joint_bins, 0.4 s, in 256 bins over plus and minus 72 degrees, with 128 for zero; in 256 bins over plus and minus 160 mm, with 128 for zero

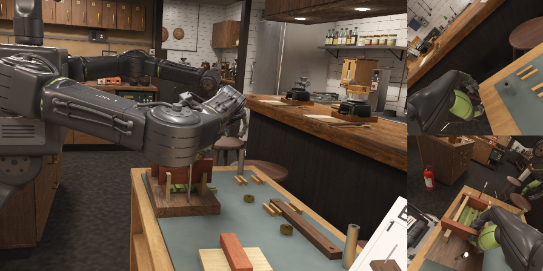R joints 78 39 -77 95 112 -72 -28, 424 -68 136, -27 1 -96, 8 100 -1, 7, tips 15 34 124, 25 56 126, 7 57 125, -10 43 56, -22 42 51. L joints 99 35 -107 68 78 -51 41, 677 239 145, 0 0 -100, -100 0 0, 36, tips 15 -21 125, 24 -72 125, 6 -73 125, -10 -40 66, -21 -39 59. Torso joints 425. Base. Camera 179 -949 422, 29 93 -22, 96 -29 7

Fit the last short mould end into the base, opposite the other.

128 128 128 128 128 128 128 0 128 128 128 128 128 128 128 128 128 128 128 128 128 128 128 128 128 128 128 128 128 128 96 128 128 128 128 128 128 128 128 128 128 128 128 128 128 128 128 128 128 128
